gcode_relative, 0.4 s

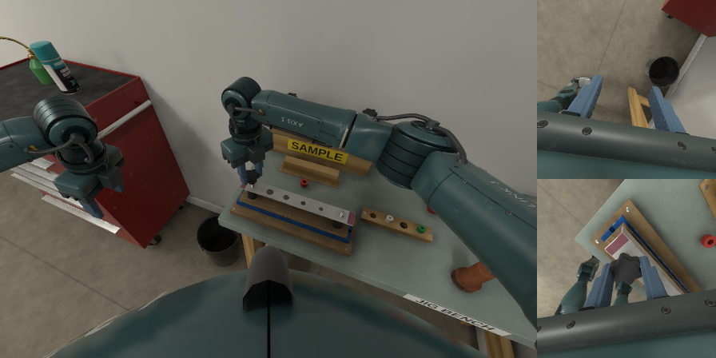R 492 44 131, -3 -2 -100, 61 -79 0, 35. L 399 355 153, 2 24 -97, 98 -18 -2, 62. Base. Head 0 49. Camera 107 0 556, 66 0 -75, 0 -100 0

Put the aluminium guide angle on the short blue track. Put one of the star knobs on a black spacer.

T1 G91 G1 X0.2 Y0.6 Z-9.9 A-0.5 B0.5 C0.0 S0.2
